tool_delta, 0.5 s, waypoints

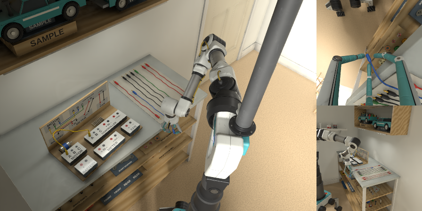R 149 1350 1056, 15 96 22, -70 -5 71, 32, tips 0 -23 199, 20 11 199, -20 11 199. Base. Camera 2107, 3 73 68, 100 -4 0

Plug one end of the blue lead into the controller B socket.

R500500501500500500482t500510500i492496500m508496500
